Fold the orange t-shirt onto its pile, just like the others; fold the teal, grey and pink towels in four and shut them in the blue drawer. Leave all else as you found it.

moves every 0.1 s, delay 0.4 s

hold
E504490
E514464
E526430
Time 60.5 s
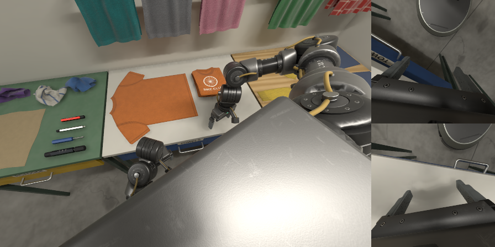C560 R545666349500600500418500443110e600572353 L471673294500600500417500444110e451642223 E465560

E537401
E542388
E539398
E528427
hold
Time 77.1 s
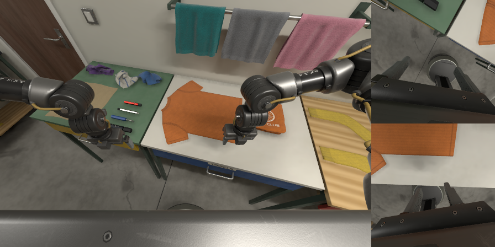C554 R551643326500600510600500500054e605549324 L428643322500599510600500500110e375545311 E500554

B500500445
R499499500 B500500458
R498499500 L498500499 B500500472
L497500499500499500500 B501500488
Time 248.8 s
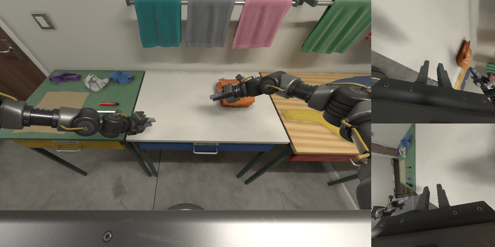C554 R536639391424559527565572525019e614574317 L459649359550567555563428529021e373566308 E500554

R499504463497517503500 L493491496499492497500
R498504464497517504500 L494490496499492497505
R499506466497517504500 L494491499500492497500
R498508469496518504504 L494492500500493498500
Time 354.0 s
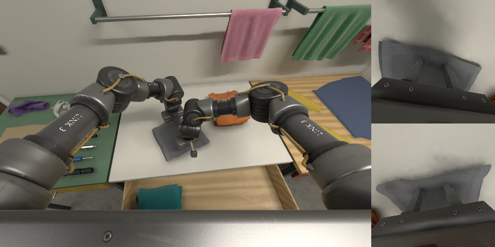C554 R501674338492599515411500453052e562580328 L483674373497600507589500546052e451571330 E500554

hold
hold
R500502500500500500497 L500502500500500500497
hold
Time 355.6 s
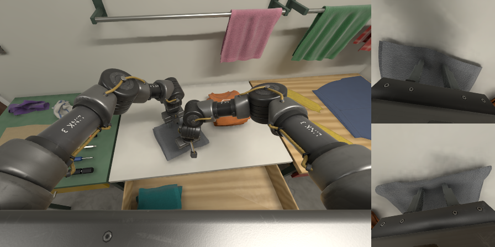C554 R501676339492598515411500454044e562582328 L483676373496600507589500546043e452572330 E500554

hold
L500502499500500500497
hold
hold
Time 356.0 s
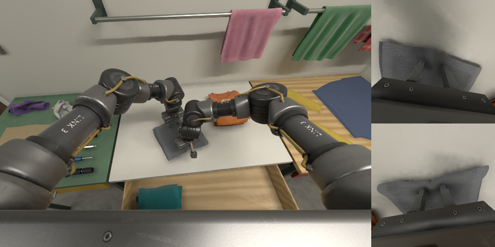C554 R501675339492598516411500454036e562582328 L483676373496600508589500546039e452572330 E500554

L500502500499500500500
hold
hold
L500502500500500500503
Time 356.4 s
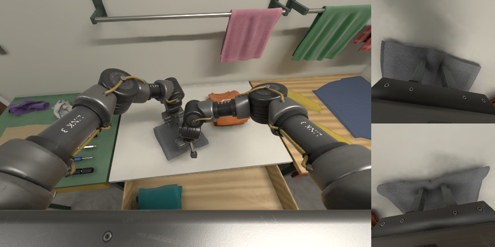C554 R501676339492598516411500454038e562582328 L483676373496600508589500546036e452572330 E500554

hold
hold
L500502500500500500497
hold
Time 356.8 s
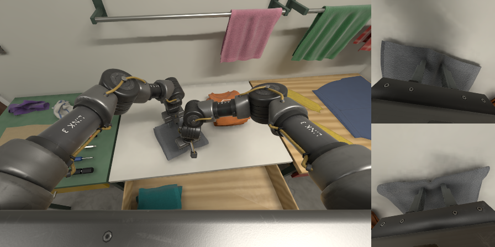C554 R501675339492598516411500454038e562582328 L483676373496600507589500546036e452572330 E500554

hold
hold
hold
hold
hold
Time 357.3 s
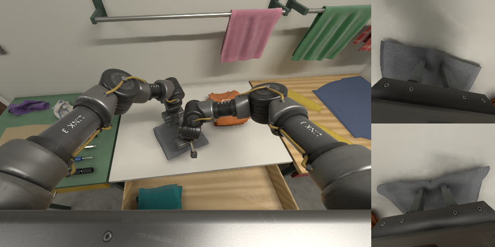C554 R501675339492598516411500454038e562582328 L483676373496600507589500546036e452572330 E500554

L500502500500500500503
hold
hold
L499502499500500500497
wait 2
L500502500
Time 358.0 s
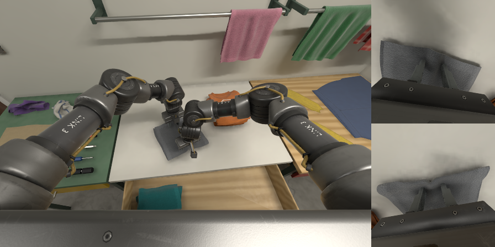C554 R501675339492598516411500454038e562582328 L483676373496600507589500546039e452572330 E500554

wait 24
R500502500499500499494 L500502500500500500497
hold
hold
L500502500499500500497
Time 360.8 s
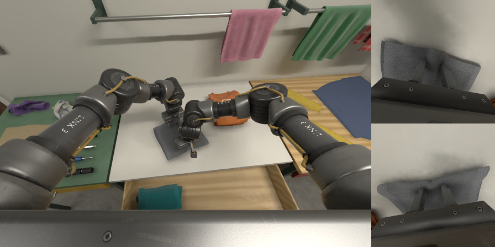C554 R501675339492598516411500454038e562582328 L483676373496600507589500546036e452572330 E500554

hold
hold
hold
R501502499500500500495 L500502500500500500497
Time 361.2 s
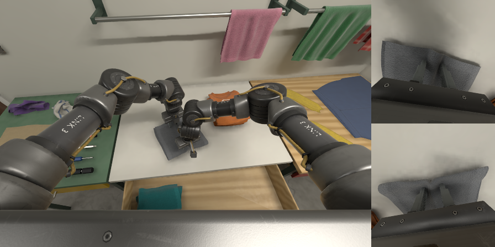C554 R501675339493599515411500454033e562582328 L483676373496600508589500546030e452572330 E500554

hold
L500502500500500500497
R500502500500500500497
hold
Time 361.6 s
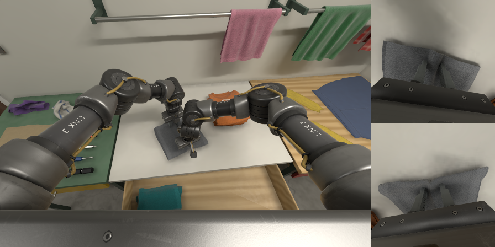C554 R501675339492599515411500454033e562582328 L483676373496600507589500546028e452572329 E500554

hold
R500502500500499500497 L499502500500500500497
hold
R500502500500500500497 L500502500500500500497
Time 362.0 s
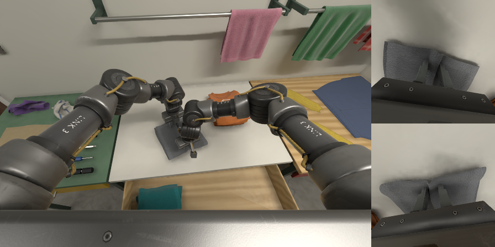C554 R501675339492599515411500454025e562582328 L483676373496600507589500546025e452572329 E500554

hold
R501502500500500500497 L500502500500500500497
hold
R501502500500500500497 L500502500500500500497
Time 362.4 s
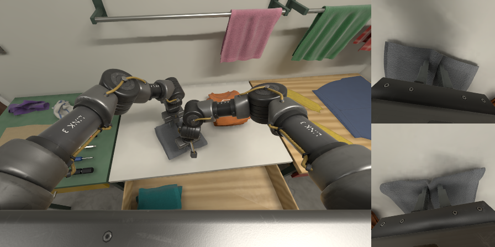C554 R501675339492599515412500453020e562582328 L483676373496600507589500546020e452572330 E500554

hold
R500502500500500500495 L500502500500500500495
hold
hold
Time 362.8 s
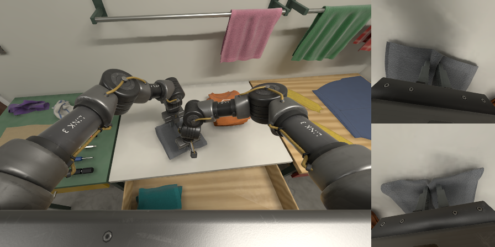C554 R501675339492598515411500454016e562582328 L483676373496600507589500546016e452572329 E500554

hold
R501502500499500500495 L500502500500500500494
hold
hold
hold
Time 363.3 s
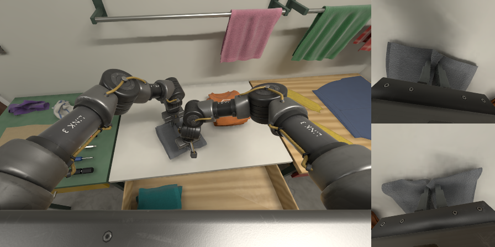C554 R501675339492598516411500454013e562582328 L483676373496600507589500546014e452572330 E500554

R501502500500500499495 L500502500500500500494
hold
L500501500500500499495
L500501500500500499495
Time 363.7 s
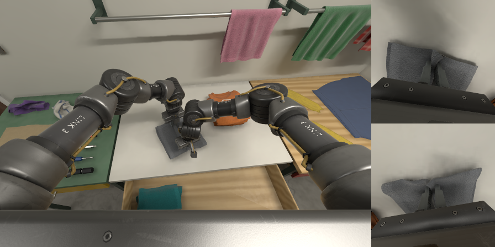C554 R501675339492599515411499454011e563582328 L483676373496600507589500546012e452572329 E500554

R501501500 L500501500500500500495
R501500500 L500499500
R501499500
L500499501
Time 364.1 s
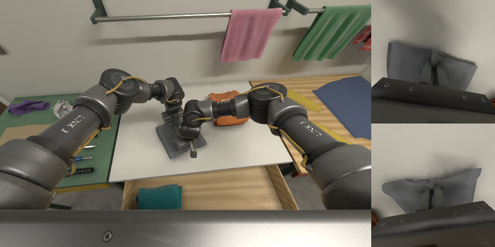C554 R501675339492599515411500454009e562582328 L483676373496600507589500546010e452572330 E500554

hold
hold
hold
R500498500 L500497500
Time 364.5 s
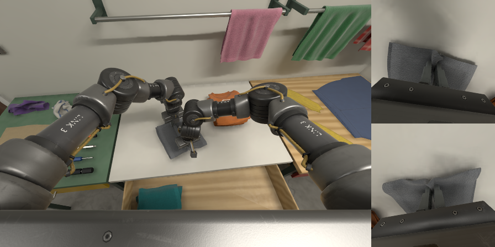C554 R501675338492599515411500454008e562581328 L483675373496600507589500546010e451571330 E500554

R500495500 L500494500
R500490500 L500490500
R500486499 L500487500
R500479499 L500479500
R500471499e502479506 L500471500
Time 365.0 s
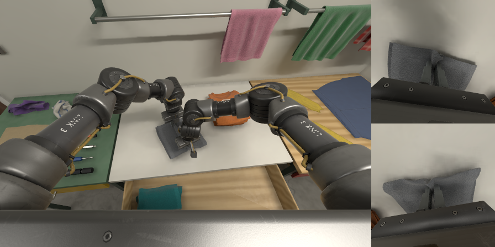C554 R501675338492599515411500454008e562581328 L483675373496600507589500546010e451571330 E500554

R500461500e502472507 L500460500
R500453500e502459509 L499453500
R500451499e500453508 L500450500
R500454499e497450506 L499453499
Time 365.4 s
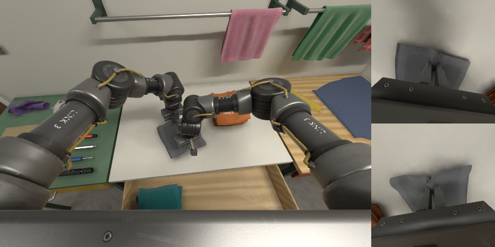C554 R501668338492599515411500454008e563578329 L483668373496600507589500546010e449567331 E500554

R500463499e497459503 L500462499
R500474499500499500500e500470502 L500474499499499500500
R503487499499494500500e504486500 L501487498499494499500
R506496499499489500500e508493500 L501495496499489499500
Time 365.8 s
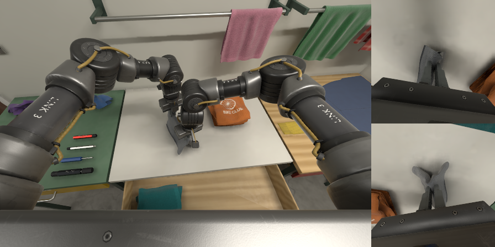C554 R501650338492598515411500454008e563563332 L483650373496600508589500546010e445554333 E500554

R511500498499486499500e513497500 L503500492499486499500
R514500497499485499500 L505500488498485499500
R519500495499485500500 L506500484498485499500
R523500494499485500500 L507500481498485498500
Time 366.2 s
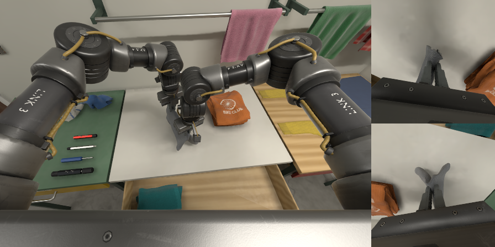C554 R502641338492599515414500450008e563551333 L483641372497600507586500550010e443546333 E500554

R526501494500485500500 L508500479499485498500
R527500495500485499500 L508500478499485499500e497497500
R527501495499485499500 L509500476498486499500e499496500
R528500494499485499500 L510500476498486499500e498497501
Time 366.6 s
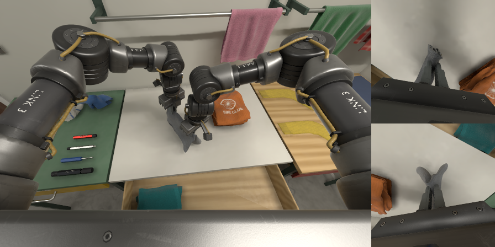C554 R508641337490599512425500434008e570550333 L485641367497600504575500567010e442547333 E500554

R527501494499485500500 L510500476498485498500e497503500
R525500495500485500500 L510500476499485498500e498498500
R523501496500484499500e524503494 L511501477500484498500e500496500
R522500496502483498500 L511501477501484498500e501497500
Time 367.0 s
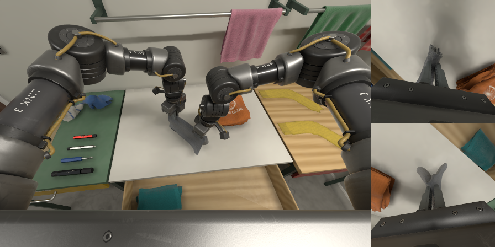C554 R519641335488599509440500420008e581549331 L488641358498600502560499580010e440547333 E500554

R521501496502483498500 L512501477501483497500
R521501496503483498500 L514500476502483497500
R521501496503483498500 L515501475502482497500
R521501496503483498500 L517501474502483497500
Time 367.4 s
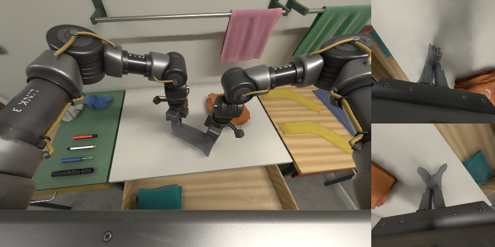C554 R528642333487599506458501409008e592549329 L493642349501600501542498591009e439547333 E500554

R522501497502483498500 L518501473502483497500
R522501497502483498500 L519501472502483497500e516505500
R521501497503483498500 L519501472502483498500e522496498
R519502497503483498500 L518502473502484498500e526492497
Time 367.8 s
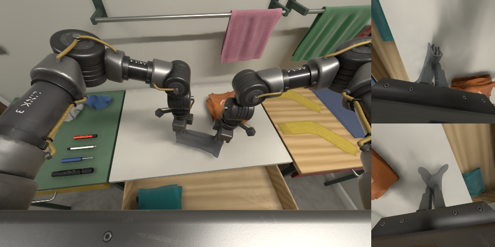C554 R536642331488599508481505402008e600550326 L498642340504600505519494598009e440549333 E500554

R513501498502489498500 L512501482502489498500e516497498
L505500492e506500499
hold
L498500501499500500500
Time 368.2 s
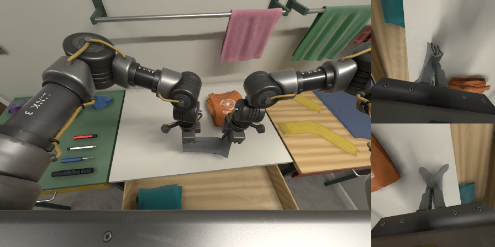C554 R544642330488599508501508400008e607549323 L505642330506599509499491600009e445551333 E500554

hold
hold
hold
hold
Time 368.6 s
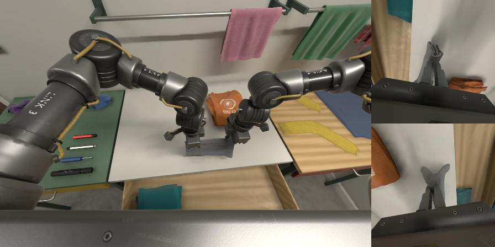C554 R547642330489599509510510401008e610549322 L508642325507599511489490599009e450549332 E500554

B492500500
B478500500
B462500500
B450500499
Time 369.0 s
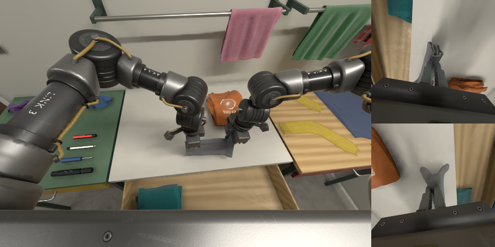C554 R547642330489599509510510401008e610549322 L508642326507599511489490599009e449549332 E500554

B443500499
B444500499
R500499498 B450500500
B463500500
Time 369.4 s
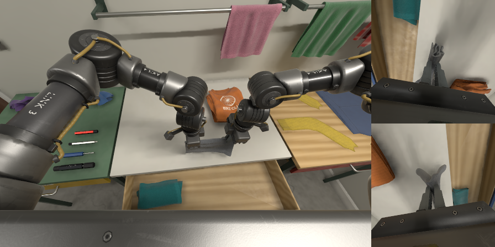C555 R547643328489599508510509401008e610548321 L508643324507599509489491599009e450549331 E500554

B479500500
hold
hold
hold
